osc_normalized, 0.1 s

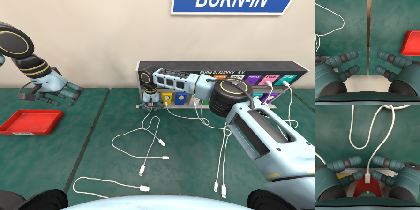R 501 34 33, -12 -1 -99, -1 100 -1, 19, tips 19 -18 109, 19 17 108, -19 17 108, -19 -17 108. L 401 347 210, 0 0 -100, -1 100 0, 34, tips 19 25 110, 19 -25 109, -19 -25 109, -19 25 110. Base. Head 0 50. Camera 131 2 522, 64 0 -77, 0 -100 0

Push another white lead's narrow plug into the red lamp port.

[-0.022, -0.001, 0.006, -0.001, -0.006, -0.001, 0.40, 0.000, 0.000, 0.000, 0.000, 0.000, 0.000, 0.000, -0.008, 0.004, 0.000, 0.011, 0.004, -0.003, 0.000, 0.001, 0.000, 0.000, 0.000, 0.39, 0.000, 0.000, 0.000, 0.000, 0.000, 0.000, 0.000, 0.000, 0.000, 0.000, 0.000, 0.000, 0.000, 0.000, 0.000, 0.000, 0.000]
